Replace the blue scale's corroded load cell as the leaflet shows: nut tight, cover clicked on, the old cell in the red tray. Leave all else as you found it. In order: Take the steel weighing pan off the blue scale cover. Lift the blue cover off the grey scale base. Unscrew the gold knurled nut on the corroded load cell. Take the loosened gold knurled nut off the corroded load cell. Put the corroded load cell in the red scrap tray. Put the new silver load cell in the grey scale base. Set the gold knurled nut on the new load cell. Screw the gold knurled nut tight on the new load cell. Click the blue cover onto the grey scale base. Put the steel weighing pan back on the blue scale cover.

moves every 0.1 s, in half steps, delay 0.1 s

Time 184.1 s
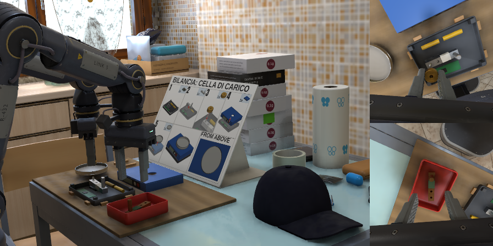C512 R467594542500600500410500543048e424506483 L434597594500600501512500401022e371510555

hold
hold
L496500500
hold
L497498502
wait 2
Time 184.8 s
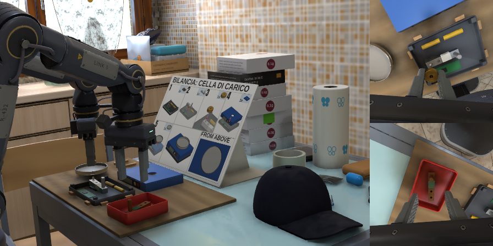C512 R467594542500600500410500544048e424506483 L433597594500600500512500401022e371509555

hold
L497506499
L497514499
L498524501
L498530501
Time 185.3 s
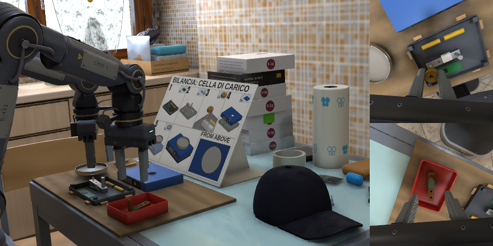C512 R467594542500600500410500544048e424506483 L433601594500600500512500401022e372510555

L498528501
L498518501
L498508501
hold
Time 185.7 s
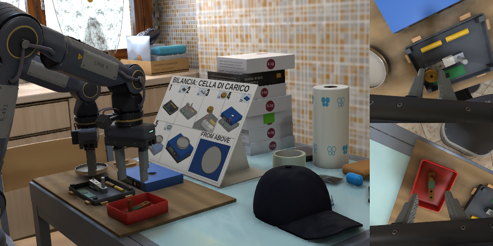C512 R467594542500600500410500544048e424506483 L433605594500600501512501401022e374511555

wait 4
L497500499
L497504499
L499506498
L497508499
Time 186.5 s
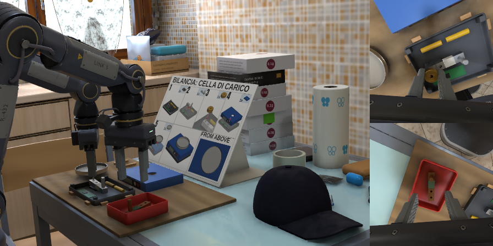C512 R467594542500600500410500544048e424506483 L433606594500600501512501401022e375511555

L497510499
L498512501
L498512501
L498510501
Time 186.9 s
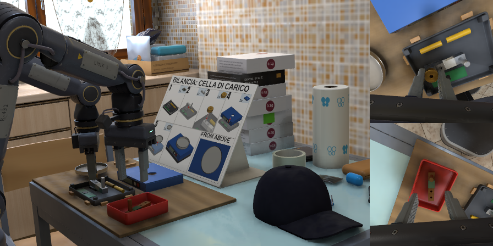C512 R467594542500600500410500544048e424506483 L433608594500600500512500401022e376512555

L497506499
L497498499
hold
hold
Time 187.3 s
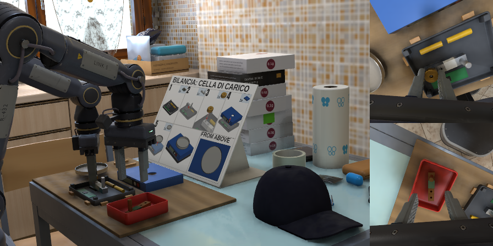C512 R467594542500600500410500544048e424506483 L433608594500600500512500401022e376512555

hold
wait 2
L498498501500546500500
L498498501500590500500
L498500501500610500500
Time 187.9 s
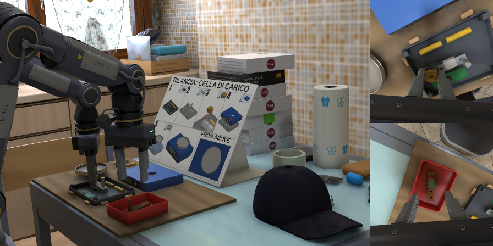C512 R467594542500600500410500544048e424506483 L433608594500600500491500400022e375510559

L497500499500614500500
L497500499500614500500
L497500499500612500500
L497500499500612500500
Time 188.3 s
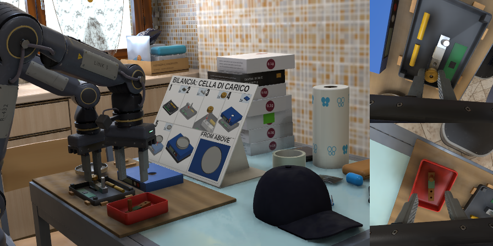C512 R467594542500600500410500544048e424506483 L433608594500600500421500438022e371508570

L497500499500610500500
L498500501500614500500
L498500501500614500500
L498500501500610500500
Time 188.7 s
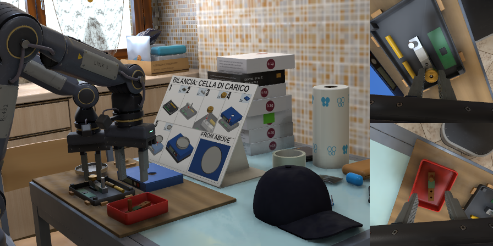C512 R467594542500600500410500544048e424506483 L433608594500600500401500514022e369507579

L498500501500614500500
L498500501500610500500
L498500501502612499500
L498500501502612499500
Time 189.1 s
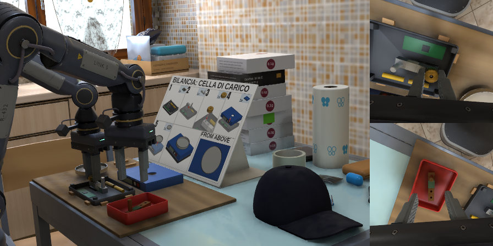C512 R467594542500600500410500544048e424506483 L433608594500600500442500582022e367507587

L497500499500612500500
L497500499501610502500e499506524
L497500499503614501500
L497500499500614500500
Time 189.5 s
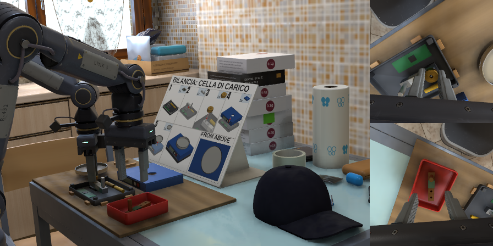C512 R467594542500600500410500544048e424506483 L433608594500600500519500598022e366509593

L498500501500612500500
L498500501502612499500
L498500501500612500500
L498500501500612500500
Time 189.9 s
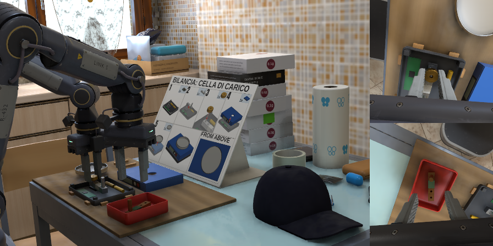C512 R467594542500600500410500544048e424506483 L433608594500600500585500553022e365510599

L498500501502612499500
L498500501502612499500
L498500501500612500500
L498500501500610500500e501510521
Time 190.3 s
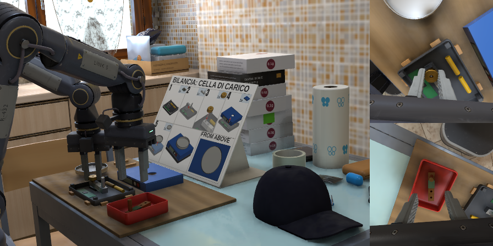C512 R467594542500600500410500544048e424506483 L433608594500600500597500475022e365513605

L498500501502614499500
L497500499502612499500
L497500499500614500500
L497500499500612500500
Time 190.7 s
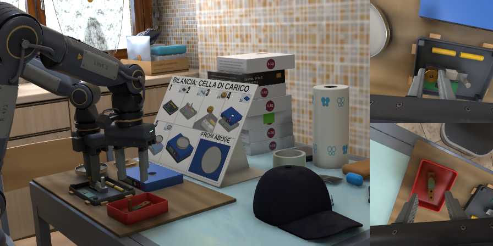C512 R467594542500600500410500544048e424506483 L433608594500600500539500408022e365515610

L497500499500606500515
L497500499500570500511
L497500499500530500500
L497500499500508500500
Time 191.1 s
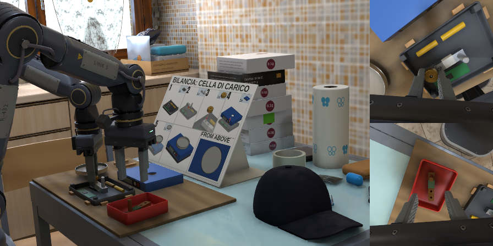C512 R467594542500600500410500544048e424506483 L433608594500600500489500401023e364517614

hold
hold
hold
hold
L500498500500454500500
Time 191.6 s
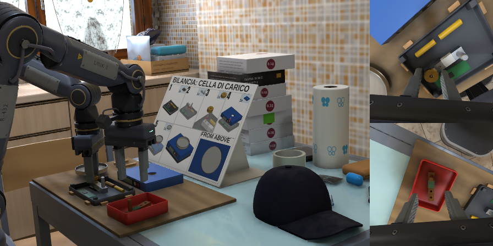C512 R467594542500600500410500544048e424506483 L433609594500600500488500401033e364517614

L500498500500408500500
L499498498500388500500
L497498499500388500500
L497500499500386500500
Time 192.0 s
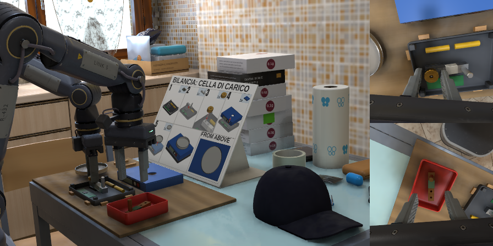C512 R467594542500600500410500544048e424506483 L433609594500600500564500424033e365515609

L497500499500388500500
L499498498500390500500
L500498500502388499500
L498498501502386499500
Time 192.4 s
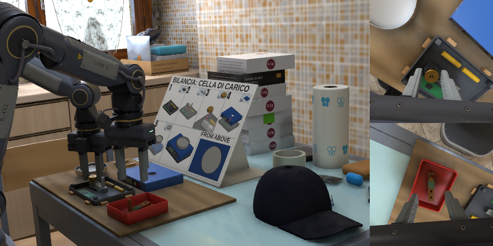C512 R467594542500600500410500544048e424506483 L433609594500600500599500483033e365512604

L497498499500386500500
L497498499500388500500e505488466
L500498500500390500500
L499498498499390498500
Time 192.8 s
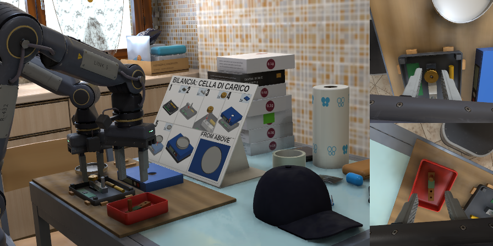C512 R467594542500600500410500544048e424505483 L433608594500600501579500561033e366510597

L497500499499390498500
L497500499500388500500
L497498499500386500500
L500498500500388500500
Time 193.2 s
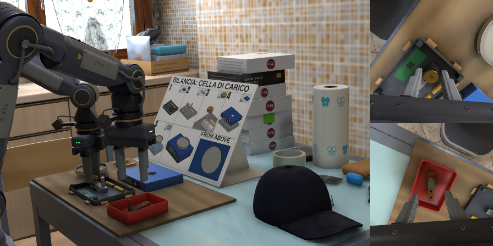C512 R467594542500600500410500544048e424505483 L433609594500600500510500599033e366508591

L497498499500390500500
L497498499500390500500
L497498499499388498500
L500500500499388498500e511498460
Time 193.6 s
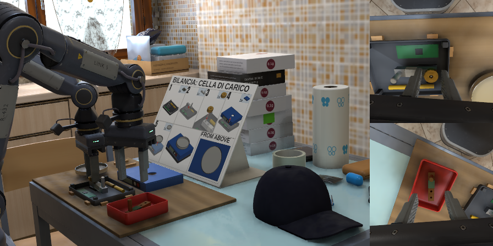C512 R467594542500600500410500544048e424505483 L433608594500600500435500576033e368507585

L498500501500388500500
L499498498500386500500
L497498499499388498500
L497498499499388498500
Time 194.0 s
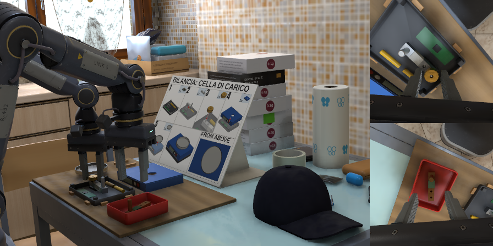C512 R467594542500600500410500544048e424505483 L433608594500600500400500505033e369507576

L498498501500390500500
L500500500500388500500
L499500498500388500500
L497498499500388500500
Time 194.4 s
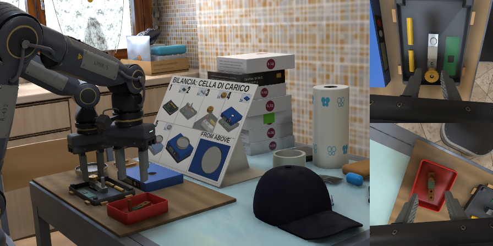C512 R467594542500600500410500544048e424505483 L433608594500600500428500431033e372508568

L497498499500390500500
L497498499500386500500
L497500499500396500467
L498500501502432499500
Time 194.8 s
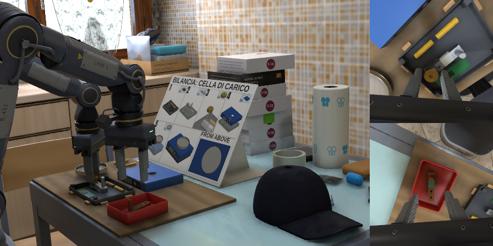C512 R467594542500600500410500544048e424505483 L433608594500600500499500400033e375511558

L498500501502470499500
hold
hold
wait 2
L497498499500546500500
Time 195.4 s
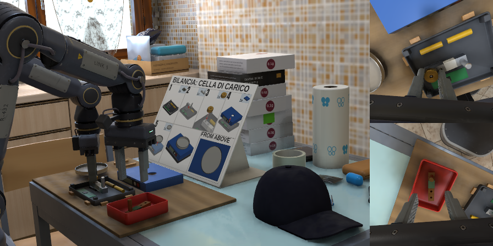C512 R467594542500600500410500544048e424505483 L433608594500600501512501401023e376512556

L497498499500590500500
L498498501500612500500
L498498501500610500500
L498498501500612500500
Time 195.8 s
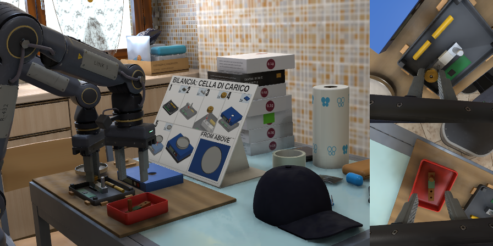C512 R467594542500600500410500544048e424505483 L433608594500600501452501412023e373509565

L498498501500612500500e489494540
L497498499500614500500
L497498499500612500500
L497498499500612500500
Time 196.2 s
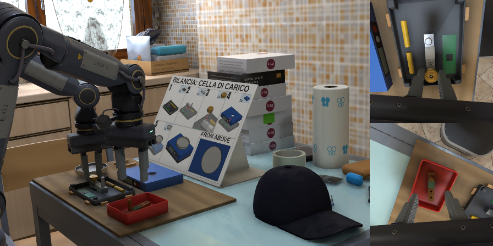C512 R467594542500600500410500544048e424506483 L433608594500600501404501474023e370507574

L498498501500614500500
L498498501500612500500
L498498501500610500500
L497500499500612500500
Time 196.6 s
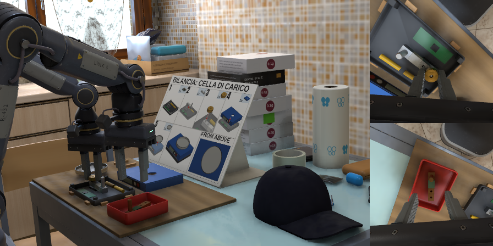C512 R467594542500600500410500544048e424506483 L433608594501600500415500552022e368507583

L497500499501612502500
L497500499501614502500
L497500499500612500500
L497500499500612500500
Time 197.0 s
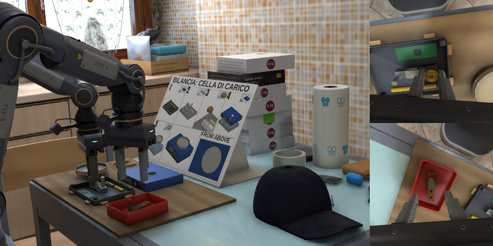C512 R467594542500600500410500544048e424506483 L433608594500600500479500598022e367508590

L497500499501612502500
L497500499500610500500
L498500501500612500500
L498500501502612499500e499506522
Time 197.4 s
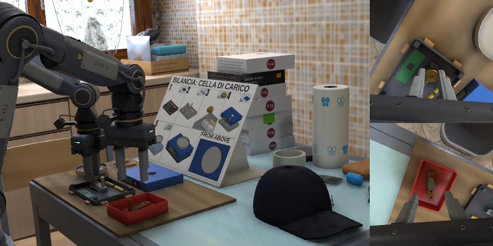C512 R467594542500600500410500544048e424506483 L433608594500600500565500576022e366510597

L498500501502614499500
L498500501502612499500
L498500501502612499500
L498500501502612499500
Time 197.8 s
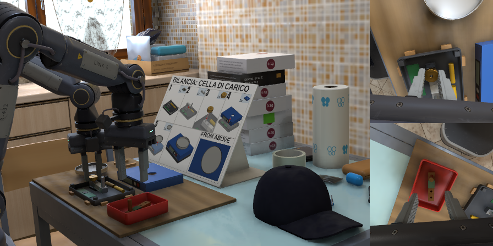C512 R467594542500600500410500544048e424505483 L433608594500600500599500515022e365511602

L498500501502612499500
L498500501500612500500
L498500501500610500500
L498500501500612500500
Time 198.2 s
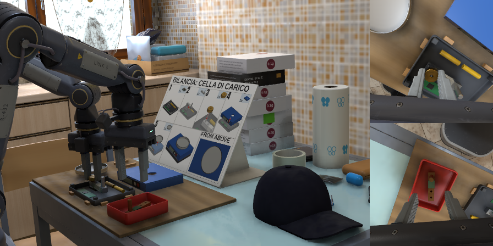C512 R467594542500600500410500544048e424505483 L433609594500600500579500439022e365514608

L498500501500614500500
L498500501502612499500
L497500499502606499515
L497500499500568500511
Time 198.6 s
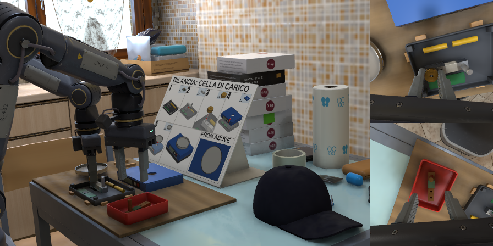C512 R467594542500600500410500544048e424505483 L433609594500600500510500400022e365517614

L497500499500528500500
hold
L499498498502502499500
hold
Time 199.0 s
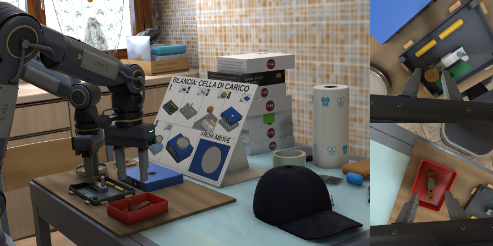C512 R467594542500600500410500544048e424505483 L433609594500600500488500401033e365518615

L499498498500500500500
hold
hold
L498500501500454500500
L498500501500410500500
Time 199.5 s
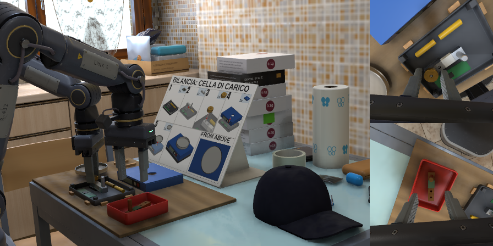C512 R467594542500600500410500544048e424505483 L433609594500600500499500400033e365517614

L499498498500390500500
L499498498500388500500e500482467
L499498498499386498500
L497498499499388498500
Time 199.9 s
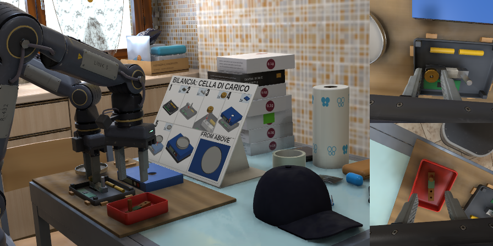C512 R467594542500600500410500544048e424506483 L433609594500600500571500430033e365514608

L497498499500386500500
L498498501500386500500
L500498500500388500500
L497500499500388500500
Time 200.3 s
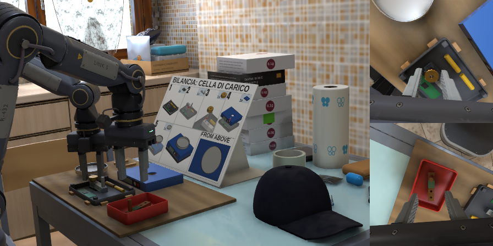C512 R467594542500600500410500544048e424506483 L433609594500600500600500504033e365511602

L499500498500388500500
L497500499500388500500
L498498501500388500500
L497498499500386500500
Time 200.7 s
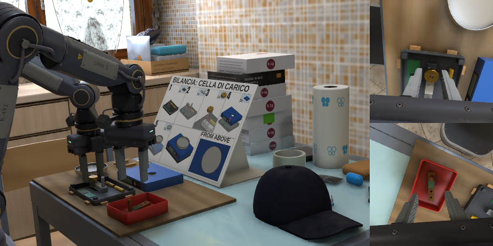C512 R467594542500600500410500544048e424506483 L433609594500600500557500582033e366510597

L499498498500386500500
L499500498500390500500
L498500501499390498500e508494464
L498498501499386498500
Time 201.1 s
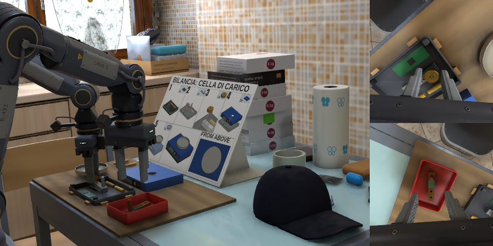C512 R467594542500600500410500544048e424506483 L433609594500600500480500598033e367508590

L497498499500386500500
L499498498500390500500
L497500499500388500500
L497498499500388500500
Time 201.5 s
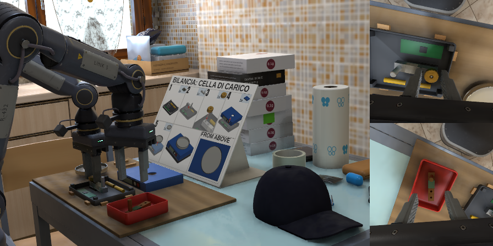C512 R467594542500600500410500544048e424506483 L433609594500600500422500562033e368507583

L498498501500386500500
L500498500500390500500
L497500499500388500500
L497500499499388498500
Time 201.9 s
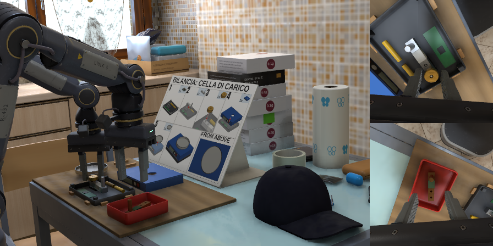C512 R467594542500600500410500544048e424506483 L433609594500600500401500485033e370507575

L497500499501388497500
L498498501502388499500
L499498498500388500500e518512446
L499498498500388500500
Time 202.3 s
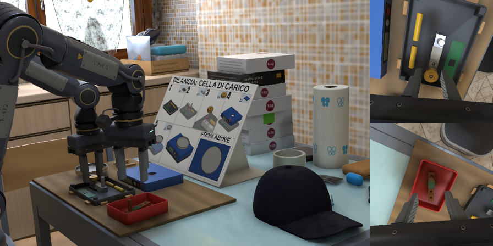C512 R467594542500600500410500544048e424506483 L433609594500600500443500418033e373509565

L497500499500388500500
L498500501499398498467
L498500501499430498500
L497498499500470500500
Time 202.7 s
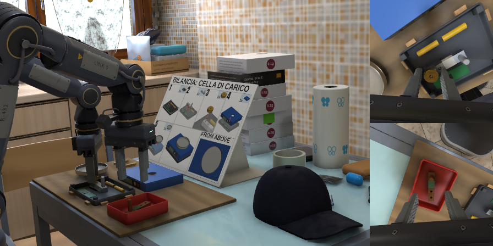C512 R467594542500600500410500544048e424506483 L433609594501600500509500400026e376512556

L497498499500492500500
hold
L498498501
hold
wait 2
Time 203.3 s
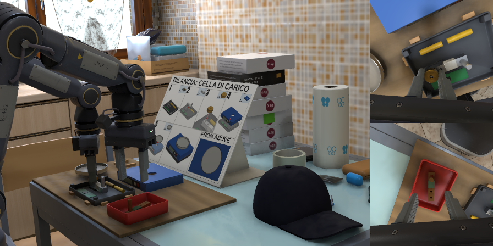C512 R467594542500600500410500544048e424506483 L433609594500600500512500401023e376512556

L498498501500546500500
L498498501500590500500
L497498499500610500500
L497498499500610500500
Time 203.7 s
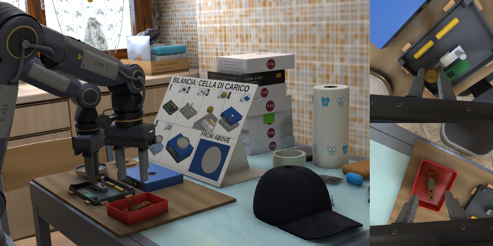C512 R467594542500600500410500544048e424506483 L433609594500600500462500407022e374510562

L497498499500614500500
L497498499500612500500
L497498499500612500500
L498500501500612500500
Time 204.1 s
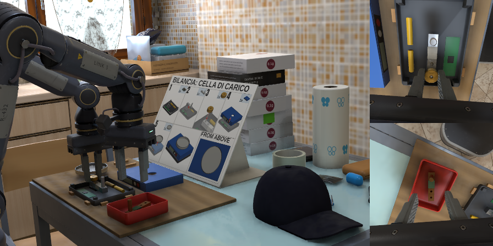C512 R467594542500600500410500544048e424506483 L433609594500600500406500465022e371507572

L498500501500612500500
L498500501500612500500
L498500501500612500500
L498500501500610500500
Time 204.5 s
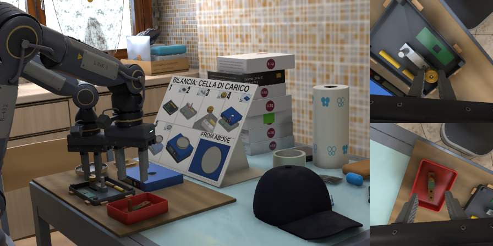C512 R467594542500600500410500544048e424506483 L433609594500600500415500553022e369507581

L498500501500612500500
L497500499500612500500
L497500499500610500500
L497500499500612500500
